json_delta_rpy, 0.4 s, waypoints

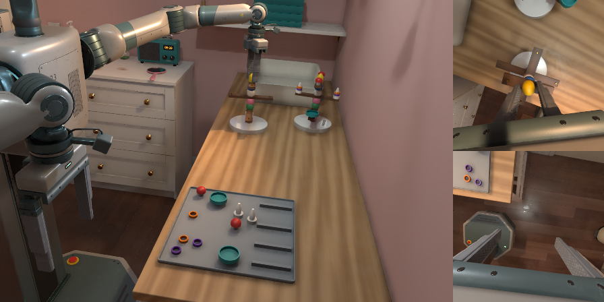R 343 -409 227, 0 0 -100, 0 -100 0, 128. L 575 662 226, 0 0 -100, 52 -86 0, 39. Base. Camera 685 -894 698, -11 88 -47, 99 16 5

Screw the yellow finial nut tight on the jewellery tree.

{"right": {"position": {"x": -0.2, "y": 0.1, "z": 0.1}}, "left": {"position": {"x": 0.0, "y": -0.6, "z": -0.1}, "rotation": {"roll": 0.3, "pitch": 0.1, "yaw": 50.6}}, "base": {"forward": 0.0, "left": -0.1, "turn_left": 0.0}}
